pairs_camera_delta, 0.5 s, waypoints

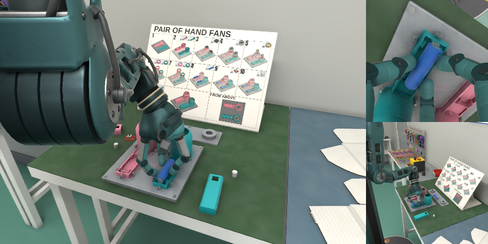R -46 103 577, 0 87 50, -94 -17 31, 28, tips 0 -24 152, 18 11 152, -18 11 152. Base. Camera 422, 0 -86 -51

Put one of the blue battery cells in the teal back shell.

position x=+9 y=-11 z=-11 grip=+2 thumb thumb_x=+0 thumb_y=+0 thumb_z=+0 index index_x=+2 index_y=+1 index_z=+2 middle middle_x=-2 middle_y=+1 middle_z=+2 | base forward=+0 left=+0 turn_left=+0.0
